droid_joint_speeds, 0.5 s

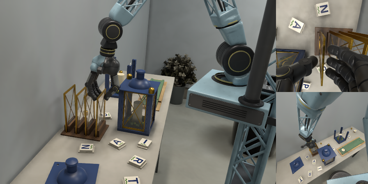R joints -28 23 12 121 -13 31 31, 507 345 191, 9 3 -99, 94 32 10, 19, tips 0 -21 176, 30 20 178, 0 20 178, -30 20 178. Torso joints 580. Camera -131 1209 651, 44 -81 -38, -87 -50 7

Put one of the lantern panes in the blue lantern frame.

[0.00, 0.01, -0.01, 0.00, -0.01, -0.01, 0.00, 0.90, 0.000, 0.006, 0.000, 0.000, -0.008, 0.000, 0.000, -0.006, 0.000, 0.000, -0.007, -0.001, 0.000]
